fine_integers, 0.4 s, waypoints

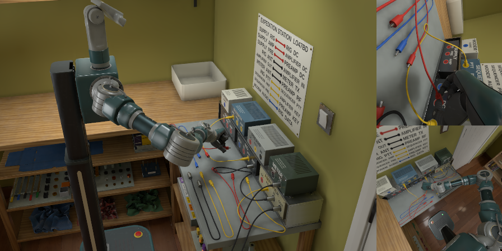R 554 -80 75, 63 -14 -76, 25 97 2, 2, tips 17 35 107, 18 59 109, 7 45 62, -10 43 56, -22 42 51. Base. Camera 72 -1411 1031, 19 84 -51, 97 -23 -1
55434,-8048,7541,3166,24164,-841,246,1732,3451,10660,1817,5854,10921,656,4540,6225,-1036,4332,5551,-2190,4165,5087,0,0,0

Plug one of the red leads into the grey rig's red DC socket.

58636,-7175,7623,318,24464,483,0,2058,5668,9218,2340,3656,9272,659,4542,6217,-1059,4367,5525,-2146,4160,5087,1,-3,-2
